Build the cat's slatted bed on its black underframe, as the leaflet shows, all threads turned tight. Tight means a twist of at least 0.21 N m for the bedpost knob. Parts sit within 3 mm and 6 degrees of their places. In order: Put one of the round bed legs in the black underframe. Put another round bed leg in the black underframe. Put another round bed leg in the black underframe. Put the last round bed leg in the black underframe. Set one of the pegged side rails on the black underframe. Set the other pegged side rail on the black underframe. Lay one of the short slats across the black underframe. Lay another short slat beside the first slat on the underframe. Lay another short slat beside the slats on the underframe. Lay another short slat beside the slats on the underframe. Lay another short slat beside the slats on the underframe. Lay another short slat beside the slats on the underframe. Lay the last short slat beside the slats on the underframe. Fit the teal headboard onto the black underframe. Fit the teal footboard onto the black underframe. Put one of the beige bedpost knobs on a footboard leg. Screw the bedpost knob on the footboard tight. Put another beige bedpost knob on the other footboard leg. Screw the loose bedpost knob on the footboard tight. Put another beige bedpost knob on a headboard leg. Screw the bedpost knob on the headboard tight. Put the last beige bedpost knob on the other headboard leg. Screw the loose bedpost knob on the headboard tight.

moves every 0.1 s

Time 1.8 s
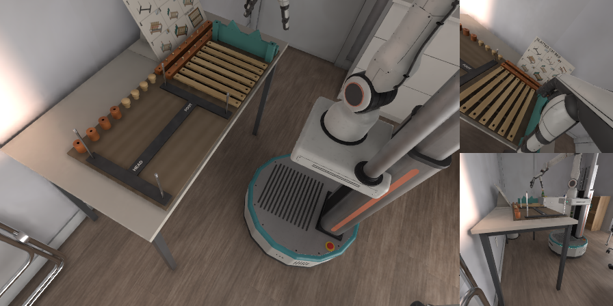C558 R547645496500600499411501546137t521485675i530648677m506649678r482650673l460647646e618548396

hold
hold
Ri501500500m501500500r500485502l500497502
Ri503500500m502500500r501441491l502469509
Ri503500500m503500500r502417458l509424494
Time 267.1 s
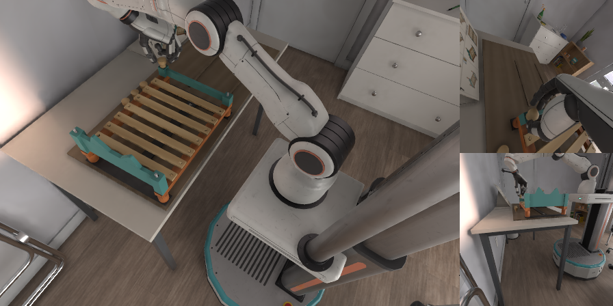C558 R449670460500600499595501530038t521537676i534596678m509596678r486558593l470555584e499585383

R500480500500497500500t501501500i500499500m500499500
R497477499500491500500t501503500
R493482497500484500500t500501500
R488490496501476501500t500504499i499498499m500498499
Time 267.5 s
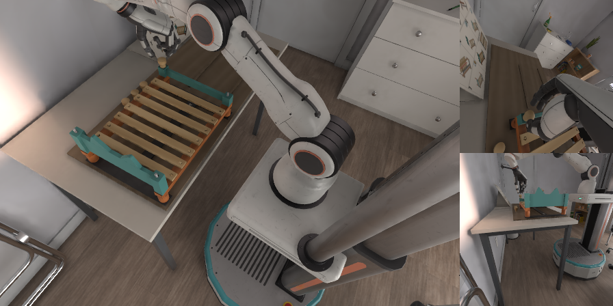C558 R447662460500600498591501542036t522539676i534595678m509595678r486557594l470555584e501579380

R485496495501468501500t499500500i500499500m500499500
R483499494501465500500t500503500i500499500m500498500r500500499
R482500495501464500500t501508498i500497499m500497499r500500496l500501497
R481500494501463501500t500499500i500500501m500500501r500500501l500500501
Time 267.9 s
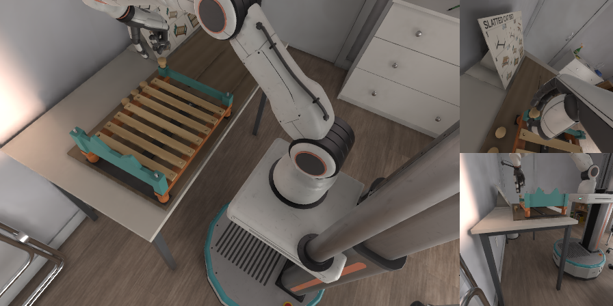C558 R440662458501600498558501581030t522542676i534593677m509593677r486557592l470556584e506566373

R482500494501463502500i500501501m500501501r500500502l500500501
R483503495501464502500
R483508495501464502500t500498501
R485518496501468501500
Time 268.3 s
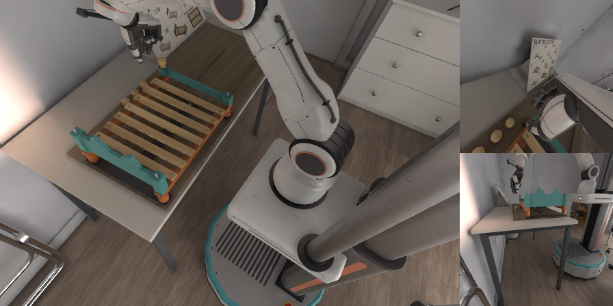C558 R432664456501600499508501600034t521539676i534594678m509594678r486557594l469555585e512558368

R487528496501474502500
R491540497501482502500
R496547498501489502500
R499543499
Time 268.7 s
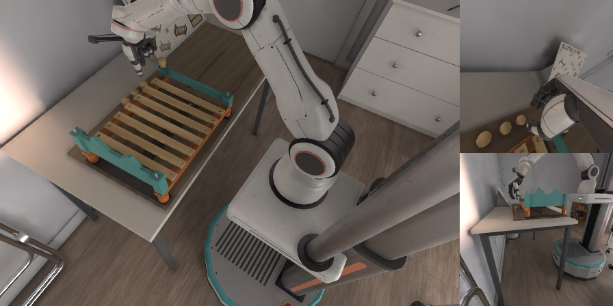C558 R428680454501600500478500598034t521539677i534594678m509594678r486557594l469555585e511561371

R501532500500499501500
R501517500
hold
hold
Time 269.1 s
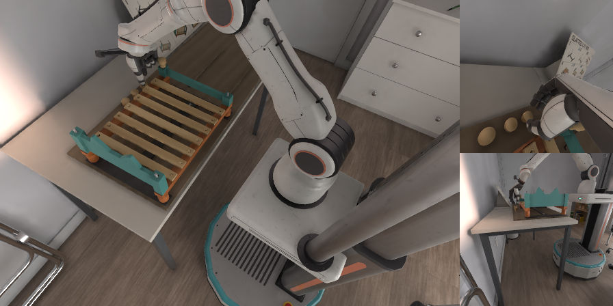C558 R428689454500600500477500597034t521539677i534594678m509594678r486557594l469555585e508564373

hold
hold
R501508500
R501516500
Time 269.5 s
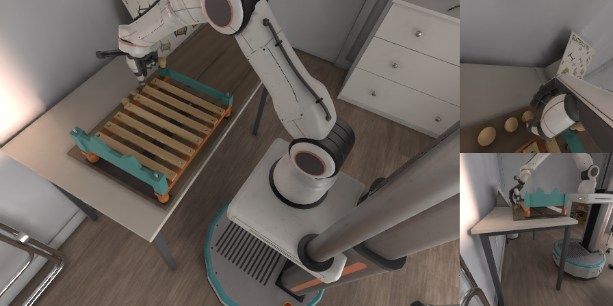C558 R428692454500600500477500597034t521539677i534594678m509594678r486557594l469555585e508565374

R501520500
R500516500t500504500i500496500m500497500
R500510500t500506500i500494500m500494500
Ri500494500
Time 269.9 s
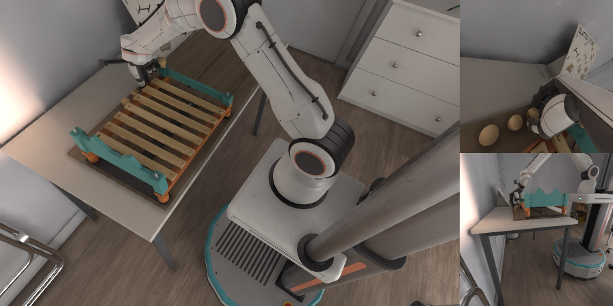C558 R427698454500600500477500597027t521542677i534590679m509590678r486557594l469555585e505568375

R501500499t500501500i500494500m500494500
Rt500506499i499497499m500498499r500500499
Rt501515496i499494498m500495497r500500496l501501497
Rt502524493i498492497m500492496l501501496
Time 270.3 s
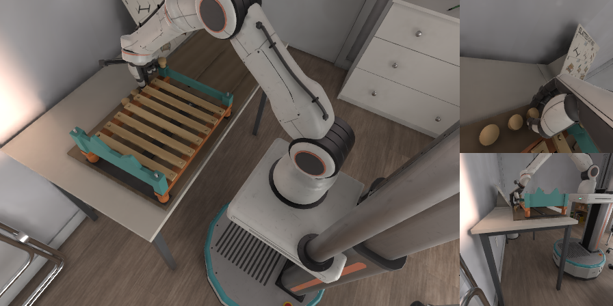C558 R427698454500600500477500597024t521544677i534588678m509589678r486557592l470556583e505569375

R501499500t502523492i498490496m500490495r500500496
Rt502523493i498488496m499488496r500500496l501501496
Rr500500496
Rr500501496l501501497
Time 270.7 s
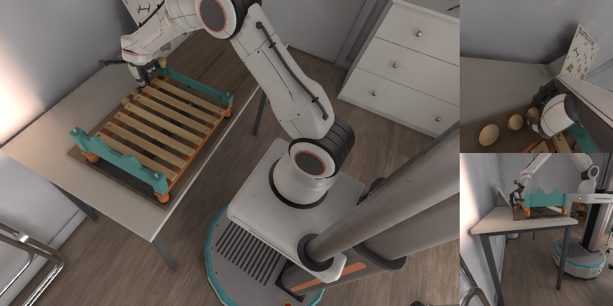C558 R428698454500600500477500597023t521545676i534588678m508588678r486557587l470557578e505569375

R500498500r500501496l500501497
R494495504
R488491507m500489495r499501496l500501497
R488484507
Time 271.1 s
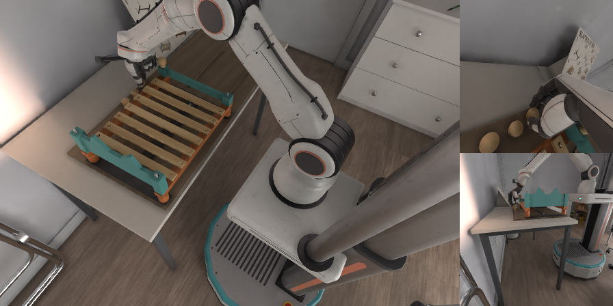C558 R424695456500600500477500597022t521545676i534588678m508588678r486558582l470559574e504570376

R491475505r499501497l500501497
R496461502
R501451500500501501500r500502498
R509448496
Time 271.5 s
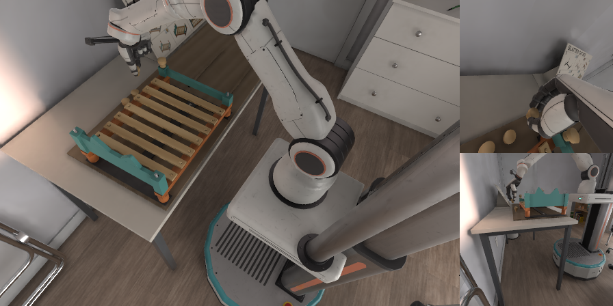C558 R423678457499600500478500598023t521545676i534588678m508588678r486560580l469559572e508565373

R518451493500503500500
R530459489500505499500
R540470485499506499500
R547484482499507499500
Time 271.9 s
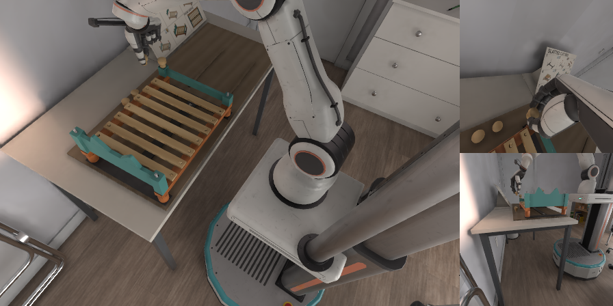C558 R436663452499600500485499599022t521545676i534588678m508588678r486560579l469559572e519552366

R551492480499509499500
R552499479499509499500
R553500479499509499500
R552501480499508499500
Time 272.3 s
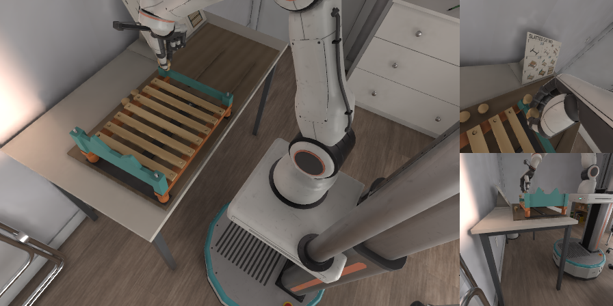C558 R458661444499600500498500600022t521545676i534588678m508588678r486560579l469559572e532542358

R553501480499508499500
R553501479499509499500
R551501479499509498500
R553501479499509498500
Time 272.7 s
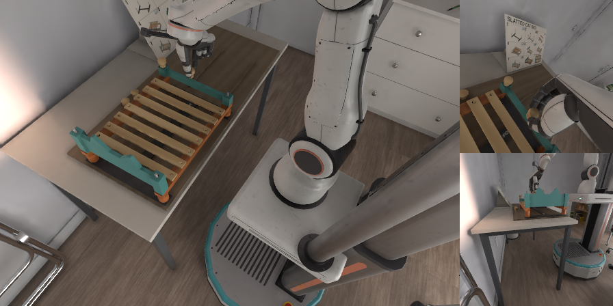C558 R481662437499600500511500599022t521545676i534588678m508588678r486560579l469559572e544537349

R552501480499508499500
R552501479499508499500
R552501479500509498500
R546501482500508498500
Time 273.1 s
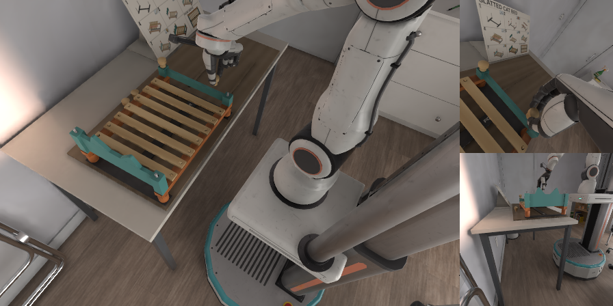C558 R503662429499600501523499597022t521545676i534588678m508588678r486560579l469559572e557534339

R540503484499507499500
R526507490499504499500
R514510494499502499500
R506508498
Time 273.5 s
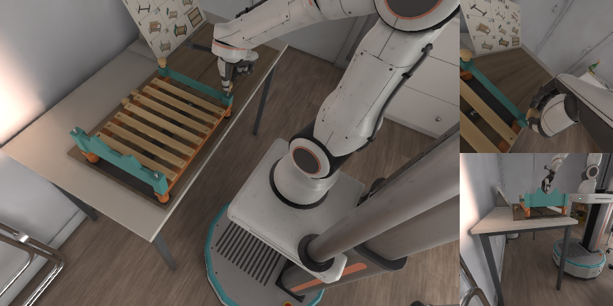C558 R512665425499600500528500596022t521545676i534588678m508588678r486560579l469559572e562533334

R502503499500501499500
R500500500
R500500500500500499500
hold
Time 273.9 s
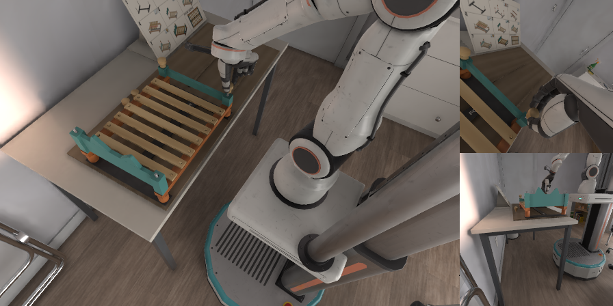C558 R513665425500600500528500596022t521545676i534588678m508588678r486560579l469559572e561533334

hold
hold
R501503500
R501506500
R501508499
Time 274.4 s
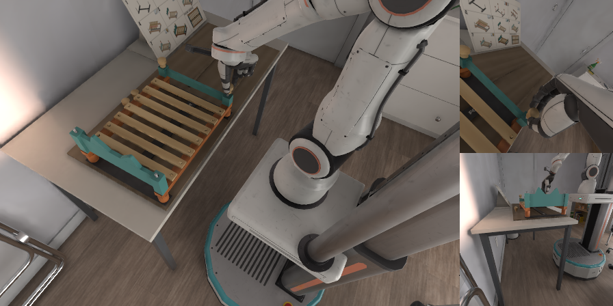C558 R513667425500600500528500596022t521545676i534588678m508588678r486560579l469559572e561533335

R500507499
hold
hold
R501499500
hold
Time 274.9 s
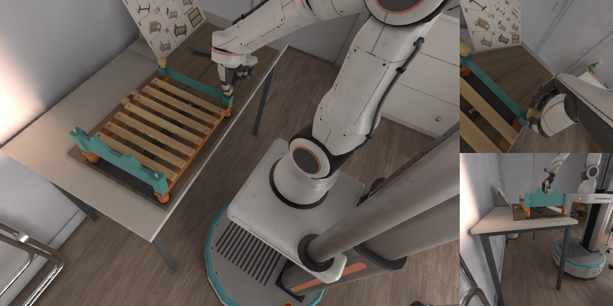C558 R513668425500600500528500596022t521545676i534588678m508588678r486560579l469559572e560533336

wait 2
R501501500t501520494i498489497m500490496r499501500
R501503500500502500500t501518494i498490497m500491496
R500503499500511500500t501517495i498491497
R500501500500522500500t501516496m500492497
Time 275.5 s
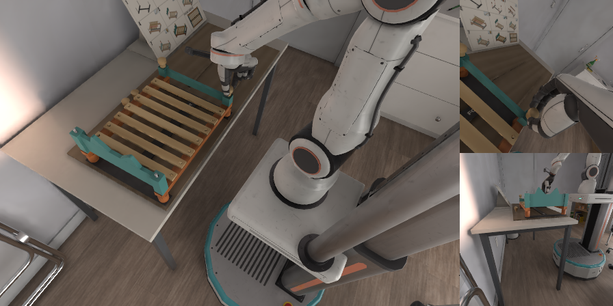C558 R513669425500600500535500594023t521544676i534588678m509588678r485561580l469559572e558534338

R500500500499535500500i499492498
R500500501499546500500t500516496
R499501501499552499500t500515496m500493497
R499501500499552499500
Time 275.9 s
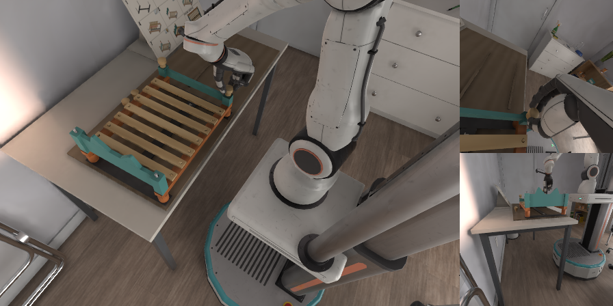C558 R513669425500600501584500554023t521544677i534587678m509589678r485561580l469559572e545537350

R500501500499551500500
R501500501499551501500t501515496i498493498
R501500501498552501500
R500500501498551500500
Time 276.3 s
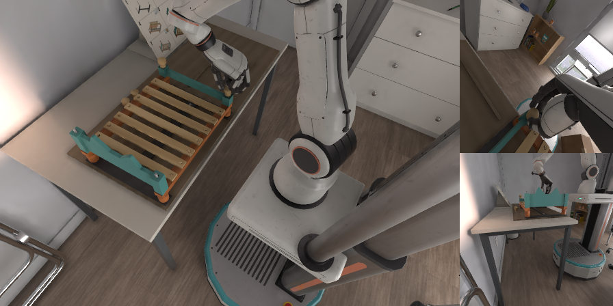C558 R513669425500600501598500480023t521544677i534587678m509589678r485561580l469559572e535544364

R501501501499551500500
R501501501499550501500t501511497i499494498m500494498
R501499501499541502500t500504499i500498499m500498499
R501499500500527502500t500499500i500501500m500501500
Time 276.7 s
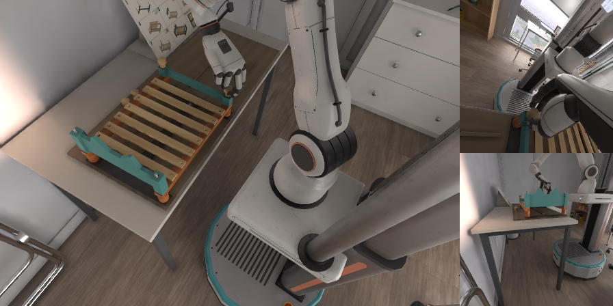C558 R513669426501600500561499421024t521544677i534588678m509589678r485561580l469559572e535549376

R501500500500505501500t500498500m500501500
R502500499500483501500t500498500i499502500m500501500
R501500499500464501500t500498500i500502500m500502500
R501499499501453500500t500496500i500505500m500504500r500499502l500499502
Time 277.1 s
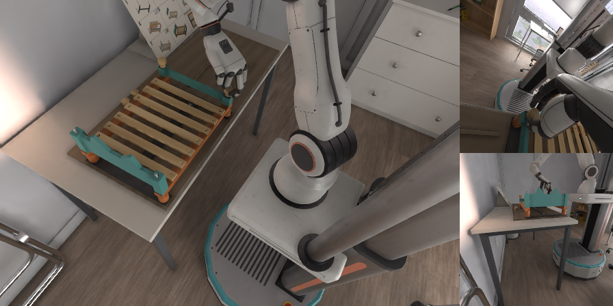C558 R513669426499600499574500432029t521541677i534590678m509591678r485561580l469559572e534548374

R500499499501448499500t501497500r501496505
R500498499501448499500m500502500r500497509l501497507
R500498499501448499500t501500500r500500506l501499504
R500499499501447500500r500500504l501498507
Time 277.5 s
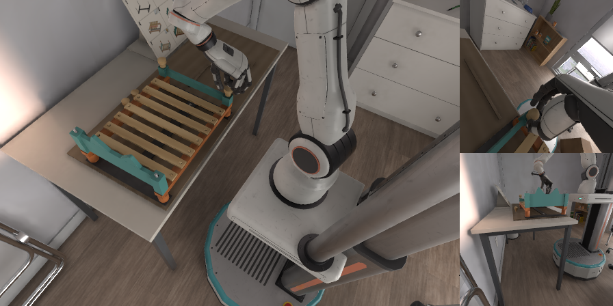C558 R513669426500600500600500503035t521538677i534595678m509595678r486557588l469557578e536542361

R500499499501447500500r500500503l501499506
R500499499501448499500t500503500i500496500m500496500r500499506l501499506
R500498499501447499500t500505500i500494500m500494500
R501499499501450500500t500505500i500494500m500494500
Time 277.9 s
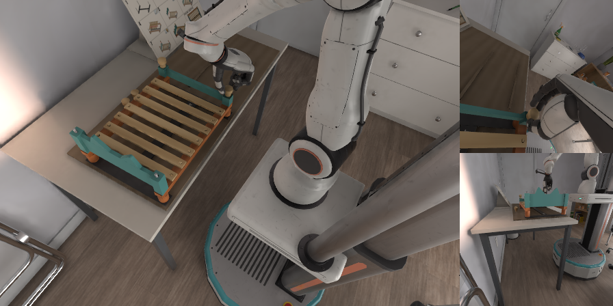C558 R513669426500600499569500573030t522540677i534591678m509591678r486557593l470556585e549535346

R501499498501459501500t499500500i500493500m500494500
R501499498501472501500i500494500m500494500
R501499499501495500500t500502499i500498499m500498499
R500499499501517500500t501508498i499496498m500498498r500500498l500500498
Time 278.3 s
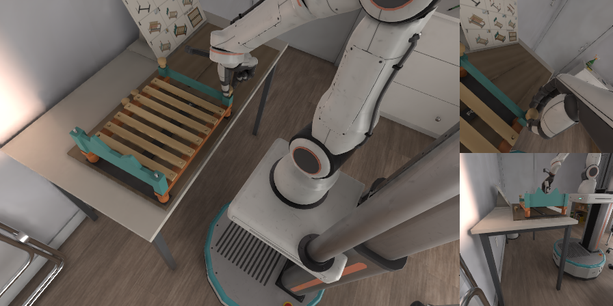C558 R513669426500600499535501594026t521540677i535587679m509587679r486557594l470556585e557534339

R499500500500536500500t502514497i498494498m500496497r500500496l500500496
R500500501500547500500t502516496i498492497m499493497r500500496l501500496
R500500501500552500500r500500496l501501496
R500500501499553500500r500500496l501501496
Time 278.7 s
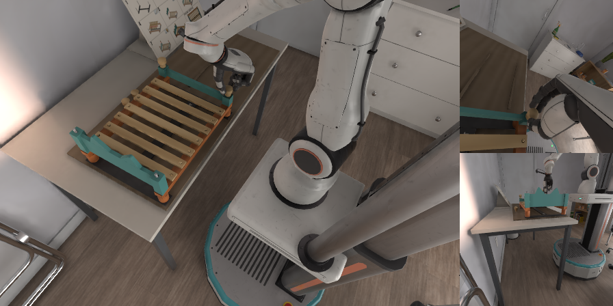C558 R513669426500600501583500555024t520542676i534587678m508587678r486557589l470556581e545537350

R500500501499553500500i499493498r500501496
R501500501499552500500t504515497r500501496l500501497
R501500501499552500500r500501496l500501497
R501500501499552501500
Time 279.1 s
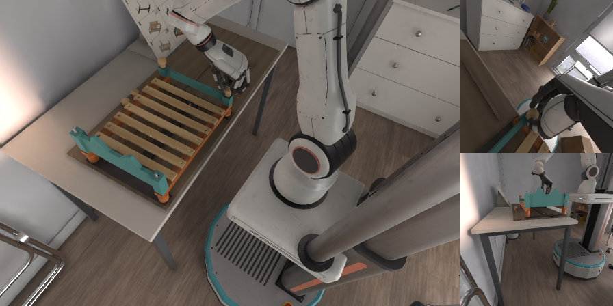C558 R513669425500600501598500481023t521543677i534587678m508587678r486558584l470558576e535544364

R501500501499553501500i498492498r500501496l500501497
R502500501499550501500t502511497i499494498m500495498r500501498
R502500501499541501500t501504499i500498499m500498499r500500501l500500501
R502500501499528501500t500499500i501500500m500501500
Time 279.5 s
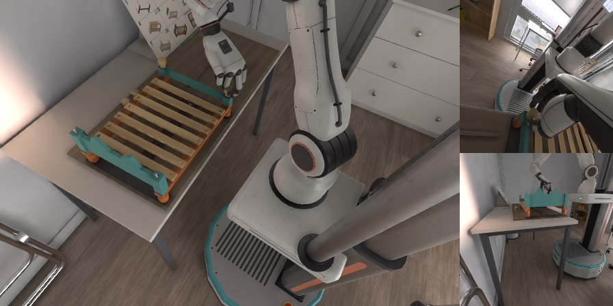C558 R513669425501600500561500421024t520542677i534587678m508588678r486558582l469558574e535549375

R502500500500505501500t500499500i500501500m500501500
R501500500500483501500t501498500i500502500m500501500
R500499499500465500500t500498500i499503500m500502500
R500499500501453500500t500496500i500506500m500505500r500499502l501499501
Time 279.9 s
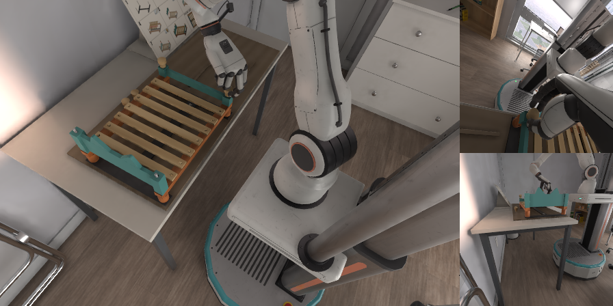C558 R513669426500600499574500433029t521540677i534590678m508590678r486558583l469558576e534548374

R500499500501448500500t500498500m500505499r499500505l500499502
R500499499501449499500i500503500m500503500r499500505l500500504
R500499499501449499500t501501500r500500506l500500504
R500499499501449499500m501500500r500500506l500500504
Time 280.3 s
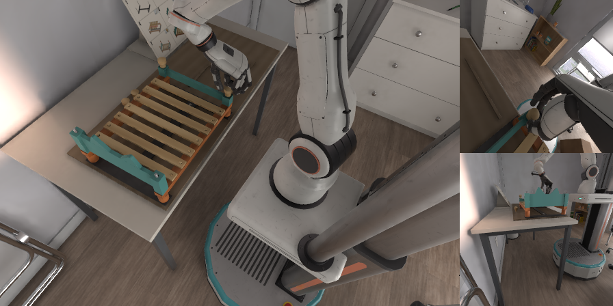C558 R513670426499600499600501504036t521538677i534594678m508595678r486557589l469557580e536542361

R501499499501448499500r500500503
R501499499501449500500t500504500i500497500m500497500r500500503l501498504
R500498499501448500500t500506500i500494500m500495500r500500501
R500498498501451500500t500502500m500495500l501499502
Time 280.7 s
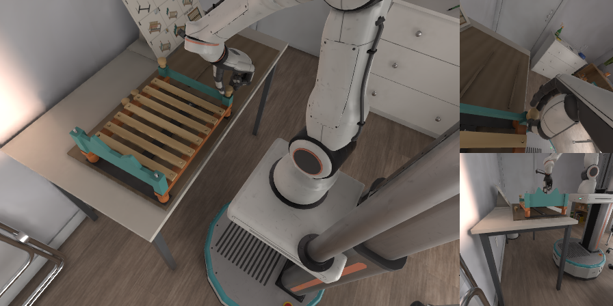C558 R513670426500600499568501573030t521541677i534592678m509592678r486557594l470555584e549535346

R501499498501459501500t500499500i499494500m500495500
R502499498501472501500i500494500m500495500
R501499499501495501500t500503499i500499499m500499499
R500500500501517501500t500508498i499497498m500498498r500500498l500500499
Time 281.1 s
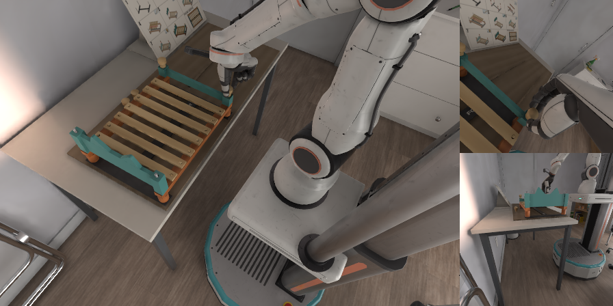C558 R513669425500600499534501594027t521540677i535588679m509588678r486557594l470555585e557534339

R500500501501536500500t501513497i498495498m500496498r500500496l501500496
R500500501500547500500t502515497i498493498m500494498r500500496l501501496
R500500501499552500500r500500496l501501496
R500500501499553500500r500500496l501501496
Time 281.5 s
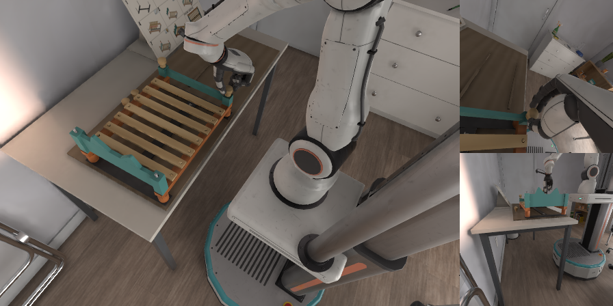C558 R513669425500600500583500555024t520542677i533587678m509587677r486557589l470556580e545537350

R500500501499552500500r500500496
R501500501499553500500r500501496l500501497
R501500501499554500500i499493498r500501496l500501497
R502500501499553501500
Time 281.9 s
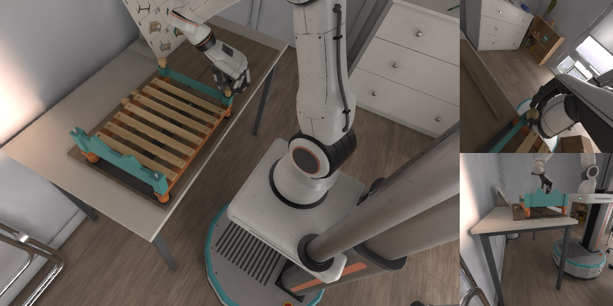C558 R513669425500600501598500481024t520543677i533587678m509588677r486558584l470558576e534544364

R502501501499552501500r499501496l500501497
R502500501499551501500t503510497i499495498m499496498r500501498
R502500501499541501500t501504499i500498499m500499499r500500501l500500501
R502500500499530501500t500499500i500501500m500501500
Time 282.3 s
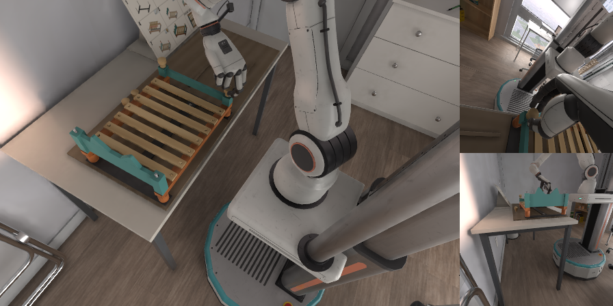C558 R513669425501600500562500421024t520543676i534588678m509588677r486558582l469558574e535549376

R502500500500516501500t500499500i500501500
R501500500500506501500t501498500i500502500m500502500
Rt501498500i500503500m500502500
Rt501496500i500504500m500504500
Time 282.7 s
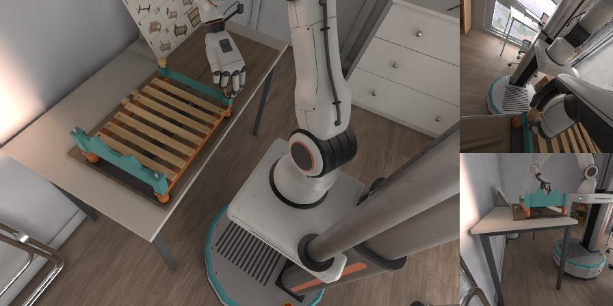C558 R513670426500600500549500413029t520540677i534590678m509591678r486558583l469558575e536550377

Rt500497500m500503500
R501499499500494500500t500499500i500502500r500499503l500499502
R501499499500484500500t501501500r500498504l501497504
R500499499501471500500i500501500r500497504l501498505
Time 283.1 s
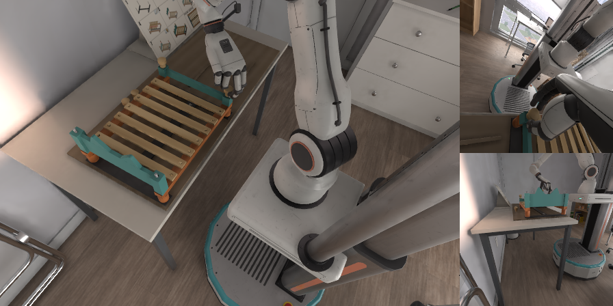C558 R513670426500600499559500419035t520538677i534593678m509594678r486557586l469556577e536549376

R500499499501458500500r500500503l501498504
R500499499501451499500r500500503
R500499500501449499500r500500503l500500503
R500499500501448499500r500500503
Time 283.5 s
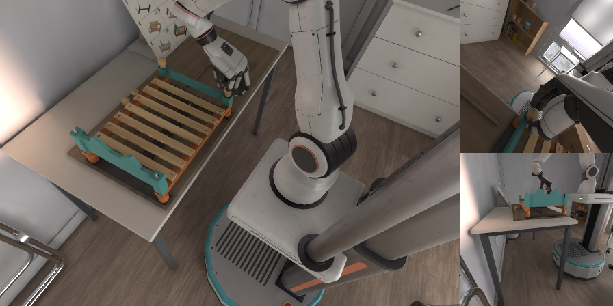C558 R513670426499600500597500475034t521538677i534594678m509594678r487556590l470555582e534544366

R500499499501448499500l500500502
R500499499501449500500r499501502l500500502
R500499499501449500500
R500498499501449500500t501505500i500496500m500496500r500501502
